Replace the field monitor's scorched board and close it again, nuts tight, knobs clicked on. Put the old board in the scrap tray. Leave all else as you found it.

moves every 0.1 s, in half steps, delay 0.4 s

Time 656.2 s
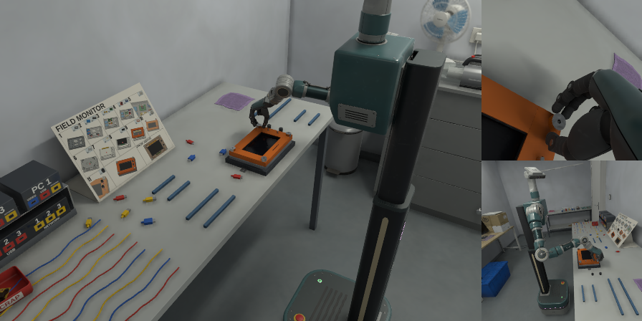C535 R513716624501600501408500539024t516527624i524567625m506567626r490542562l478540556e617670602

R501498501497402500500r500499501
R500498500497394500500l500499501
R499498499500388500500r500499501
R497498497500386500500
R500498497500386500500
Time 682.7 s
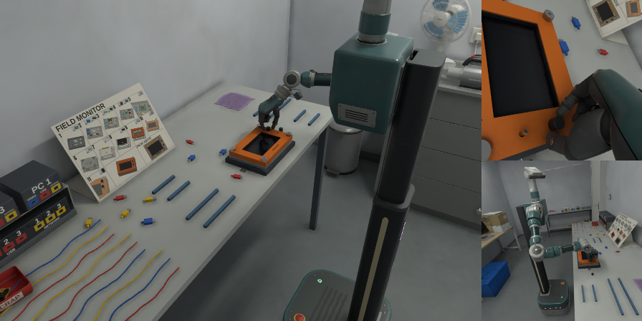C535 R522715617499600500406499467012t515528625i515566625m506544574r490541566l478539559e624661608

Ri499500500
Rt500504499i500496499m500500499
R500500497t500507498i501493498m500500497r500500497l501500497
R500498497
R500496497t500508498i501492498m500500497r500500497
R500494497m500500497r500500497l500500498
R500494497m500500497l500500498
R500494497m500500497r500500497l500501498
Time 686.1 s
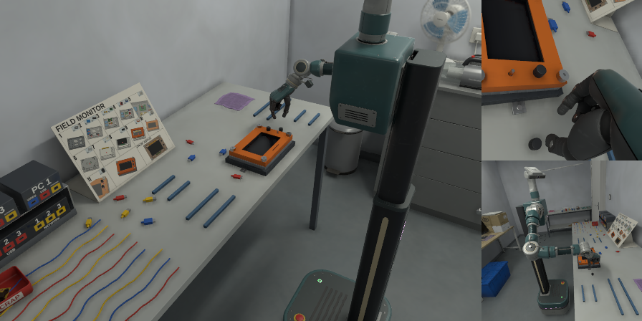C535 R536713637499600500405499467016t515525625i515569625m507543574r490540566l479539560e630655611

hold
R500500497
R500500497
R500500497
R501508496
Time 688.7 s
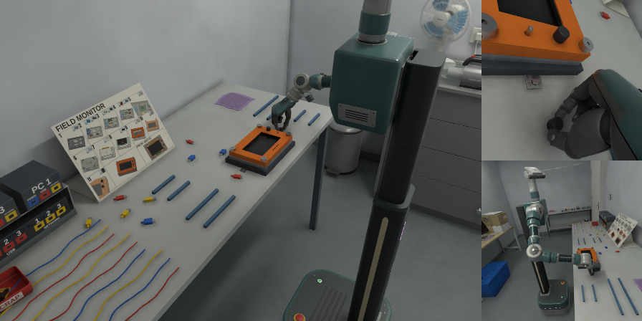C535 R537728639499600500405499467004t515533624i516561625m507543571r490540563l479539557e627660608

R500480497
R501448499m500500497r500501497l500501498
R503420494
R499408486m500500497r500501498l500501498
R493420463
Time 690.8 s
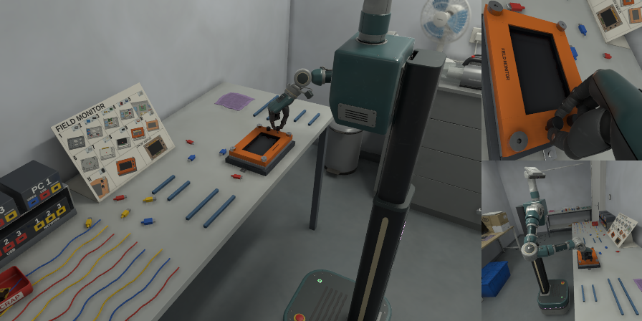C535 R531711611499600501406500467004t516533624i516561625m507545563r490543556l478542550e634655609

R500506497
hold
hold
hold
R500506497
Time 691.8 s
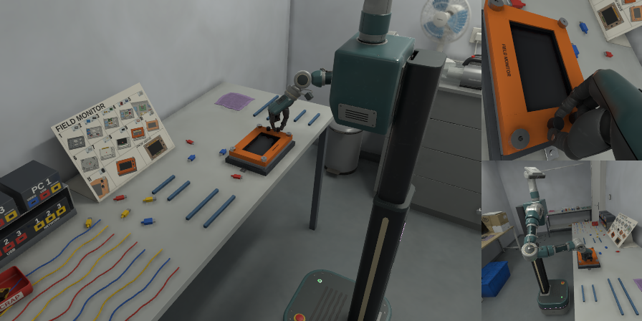C535 R531713612499600501406499467005t515532624i516560625m507545563r490543556l478542550e634656608

Rt500498500i500503500
hold
Rt500498500i499502500m500499505r500499502l500499501
Rm500499506r500498506l500498505
Ri499501500m499500506r500499504l500499504
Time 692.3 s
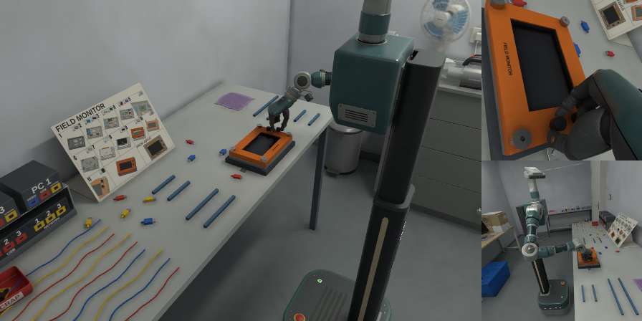C535 R531714611499600500406500467009t515530624i516563625m507545563r490543556l478542550e634657608

Rm499500503r500499503l501499506
Rm500500502r500498504
Rm500500502l501499504
R500498497m500500502r500500502l500500502
R500492497m500500502r500500502
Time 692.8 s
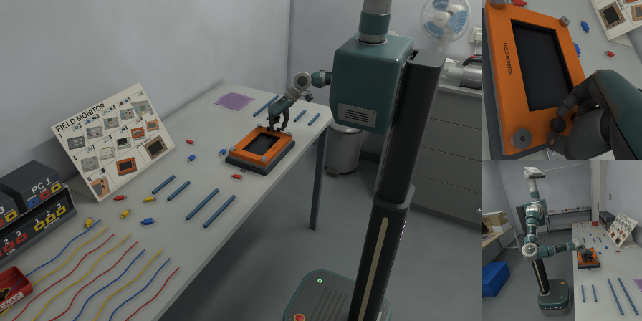C535 R532714611499600500406500467011t515528624i515566625m506544569r491541561l478539557e634656608

R499484499m500500502
R497480497m500500502r499500502
R498482496m500500502
hold
R500496497
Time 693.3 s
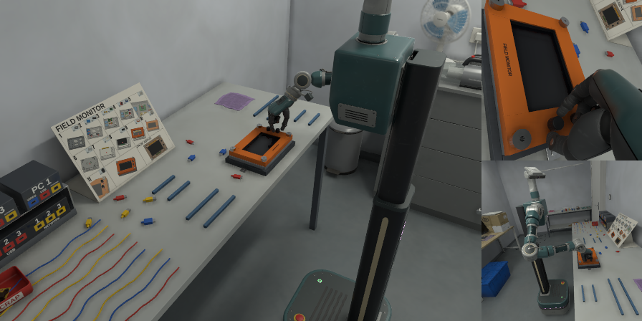C535 R531713612499600501405500467011t515528624i515566625m507543572r491539565l479539559e634656608

hold
Rt500504500i500496500
hold
Rt500504500i501495500
Rt500503500i501495500
Rt500503500i501495500
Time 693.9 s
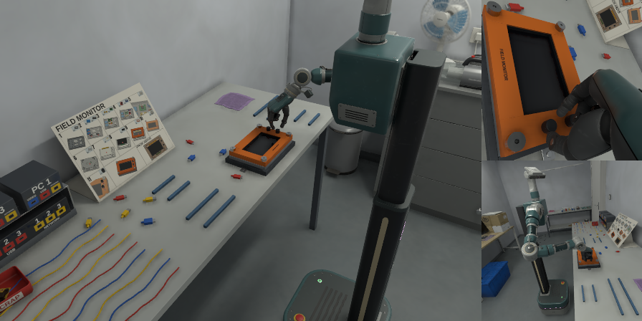C535 R531710611499600501406500467008t515530624i515564625m507543574r490540566l478539560e634655609

Rt500503500i500495500
Rt500504500i500495500
Rt500504500i501495500
Rt500504500i501495500
Rt500504500
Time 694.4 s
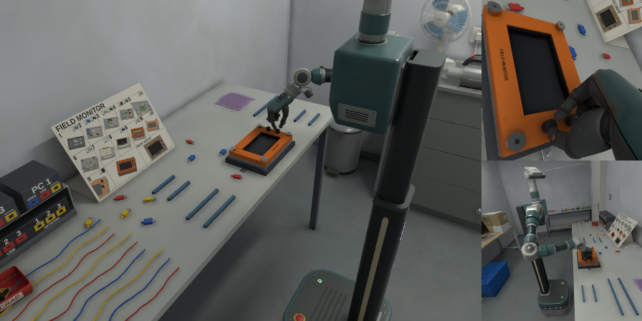C535 R531711611499600501406500467000t515535624i516556626m507543574r490540566l478539560e634655609

R500502497t500504500
R500508497t500504500
R500512497t500506498i501492497r500501499
R503512497t500508497i501490496m500500497r500500497l501500497
R503516497t501517493i503481492
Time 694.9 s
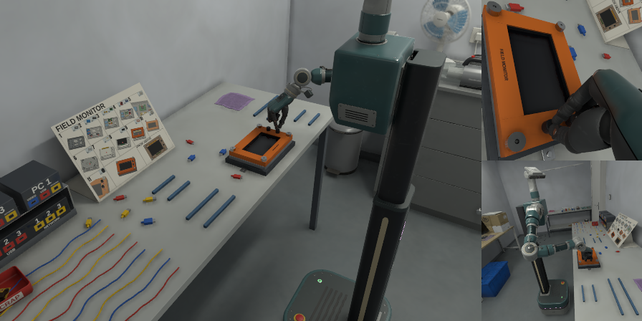C535 R531711611499600500406500467000t515539625i517552626m507543574r490540566l478539560e634655609

R503522497t504527488i506472486m500500497r500500497
R504526496t504528487i506470485m500500497r500500497l501500498
R504526496m500500497r500500497l501500498
R504526496m500500497r500500497l500500498
R504528496m500500497r500501497l500500498
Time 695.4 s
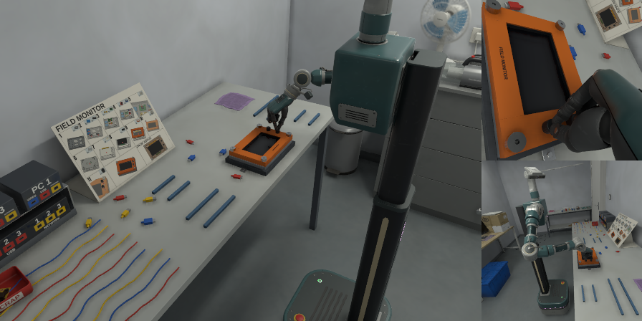C535 R531712612498600501405499467000t513540624i517550625m507543571r490540563l479539557e633656608

R504530496
Rm500500497r500501498l500501498
hold
hold
R504520496m500501498r500501499l500501499
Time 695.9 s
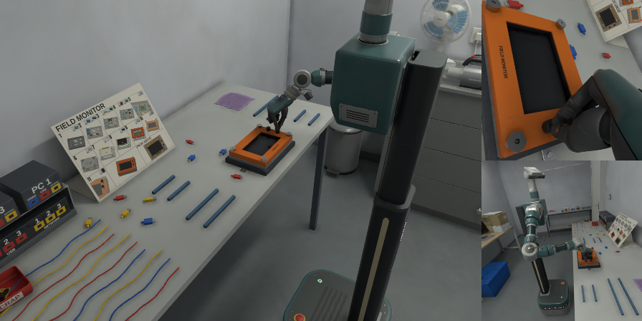C535 R531712612498600501405499467000t513540624i517550625m507543565r490540558l479540553e633656608

R504510496
R504500496
R505492494i506473485m500501500r500501499l500501499
R505490494t504519492i503482491m500500503r500500501l500500501
Rt503501498i500500498m500498507r500499502l500500503
R503492494t502488500i498513500m500500508r500499506l501497506
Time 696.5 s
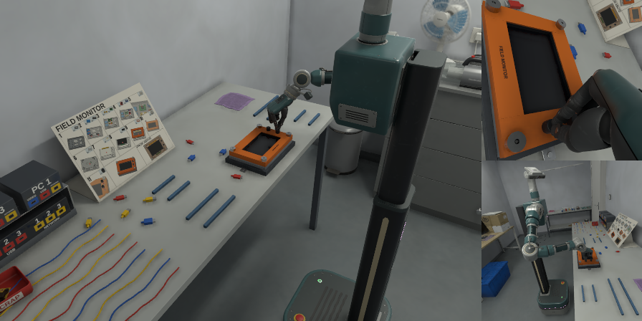C535 R531712612499600501405500467000t513540624i517550625m507544563r490541557l478541552e633656609

Rt502486501i498515500m500500506r500499505l501498506
Rm500500505
Rr500500502
Rr500500502l500500501
Rr500500502
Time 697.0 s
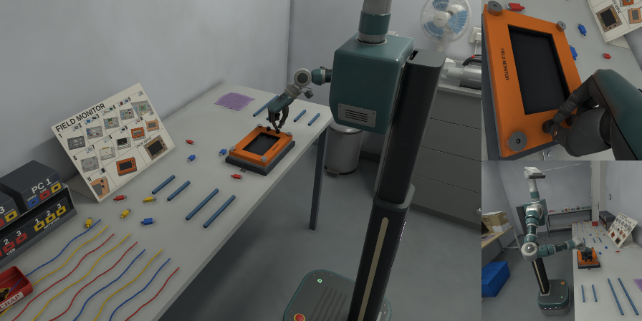C535 R531711611499600501406500467008t515530624i516563625m507544572r490540563l479539558e634655609

Rr500500502
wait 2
R501508499
R501516499
R503520497
R503518497
R501510499
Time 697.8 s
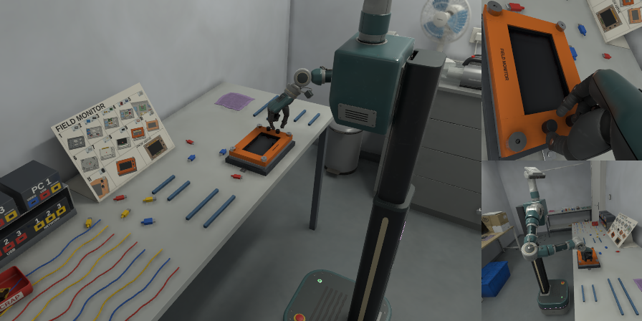C535 R531711611499600501406499467012t515528624i516566625m507543574r490540566l478539559e634655609

hold
hold
R500500497t500503500i500499500
Rt500505500i500497500
Ri500497500
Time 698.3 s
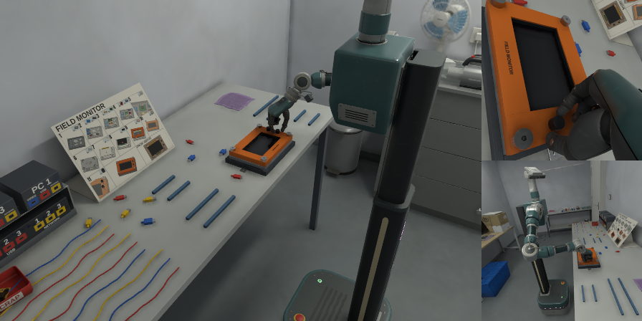C535 R531715611499600500406500467012t515528624i516566625m507543574r490540566l478539559e633657608

R500498497t500504500i500496500
Rt500504500i500496500
Rt500501500i500499500
Rt500505498i500496498m500500498r500500499l501500499
Rt500507498i501494498m500500497r500500497l501500497
Rt500508498i501493498m500500497
R500496497m500500497r500500497l500500497
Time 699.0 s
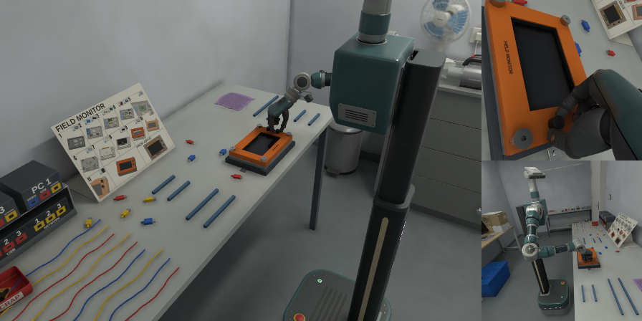C535 R531715611499600501406500467004t515533624i516562625m507544572r490540564l479539557e633657608

R500494497m500500497r500500497
R500492497m500500497r500500497l500501498
R500492497m500500497r500500497l500501498
hold
Rm500500497r499501498l500501498
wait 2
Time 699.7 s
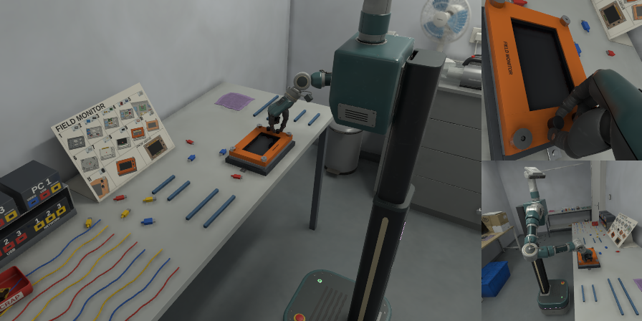C535 R531715611499600501406500467004t515533624i515562625m507544567r491540559l479540554e633657608

R500494497t500504499i500497499
R500492497t501500500i500501500m500500501r501499501l500500501
R500488497t500499500
R501486496t500498500i500502500
R503484497t500498500i500503500
R503486497t500494500i500505500m500500502r500500502l500500501
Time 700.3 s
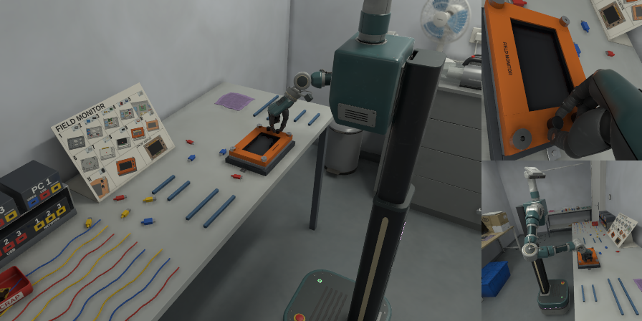C535 R531714611499600501406499467005t515533625i515562625m507544565r490541558l478541552e634656608

R500492497i500503500m500498504r499500503l500500502
Rm500498504r499500503l501498503
Rt500499500m499500505r500500502l501498503
Rm499502504r500500502l501499503
R503496497r500500502l500499502
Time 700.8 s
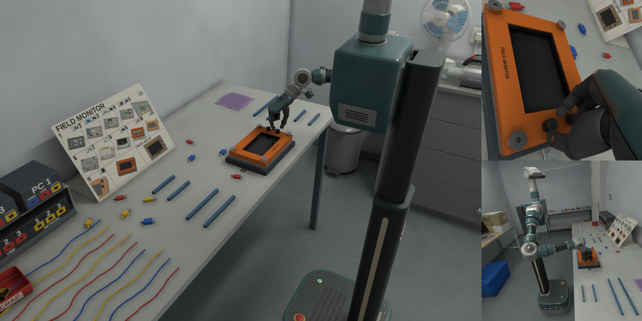C535 R531711611499600501406499467012t515528625i516567625m507544567r491540560l478541554e634655609

R501480499m500501502r500500502l500500502
R501462501t500497500i499503500r500500502l500500502
R506450511t500493500i499507500
R514450526r500501501
R524456544e517464514
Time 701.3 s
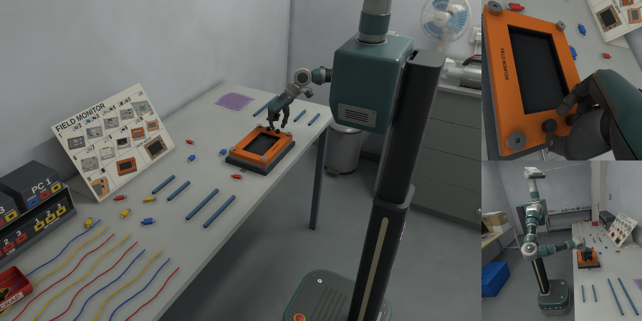C535 R532709611499600500406500467014t515526625i516567625m506544573r490540564l479539558e634654610

R530460558i500501500
R534464567
R532464568
R531468564
R529472554
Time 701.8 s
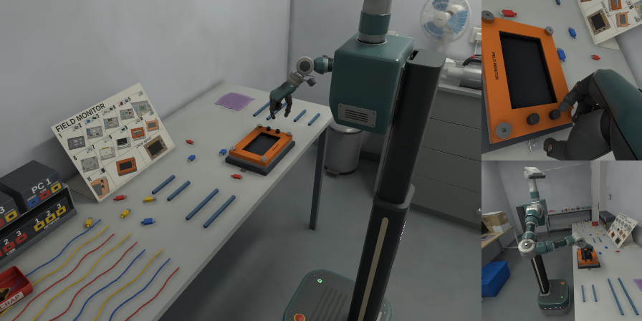C535 R535698619499600501406499467024t515520625i515574625m506544574r490540566l479539560e638645613

R521480536
R511490518
R503496506
hold
hold
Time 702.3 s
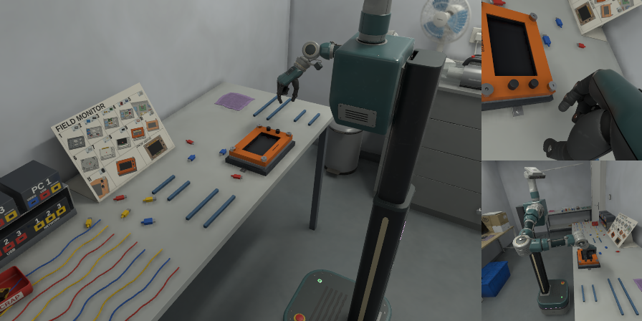C535 R543689636499600500406499467024t515519625i515574625m506544574r490540566l479539560e641638615

hold
hold
hold
hold
hold
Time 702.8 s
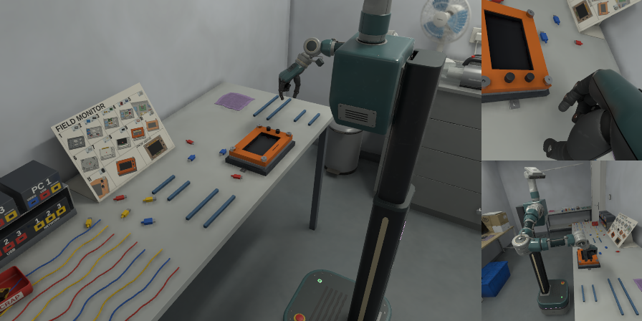C535 R543689637499600500406499467024t515519625i515574625m506544574r490540566l479539560e640637615

hold
hold
hold
hold
hold
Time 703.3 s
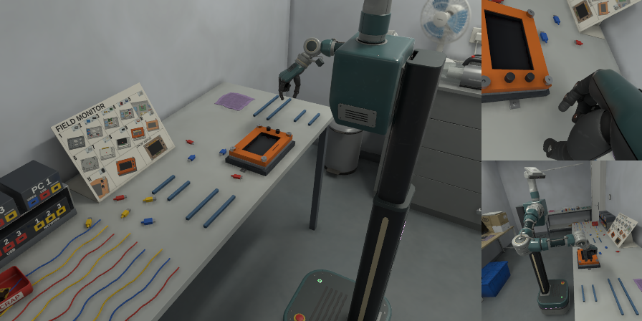C535 R543689637499600501406499467024t515519625i515574625m506544574r490540566l479539560e640637615

done
